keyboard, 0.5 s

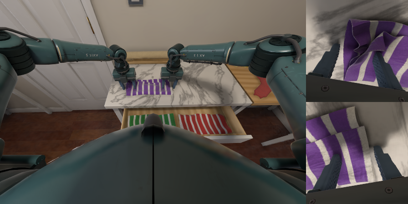R 94 448 439, -4 100 -1, 100 4 3, 56. L -144 448 431, 5 100 1, 100 -5 3, 57. Base. Head 0 54. Camera 1302, 0 81 58, 100 0 0

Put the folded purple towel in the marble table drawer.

R> a2 j1 x4 L> d2 f1 x3
